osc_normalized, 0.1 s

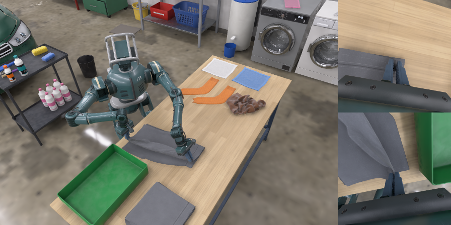R 413 -151 96, 1 0 -100, 49 -87 1, 3. L 720 159 50, 43 24 -87, 49 -87 1, 9. Base. Camera 1529 -287 1350, -67 27 -69, 41 91 -4

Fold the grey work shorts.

[0.011, -0.016, -0.046, 0.000, 0.000, 0.000, 0.97, 0.004, -0.006, -0.015, 0.000, 0.000, 0.000, 0.90, 0.000, 0.000, 0.000]
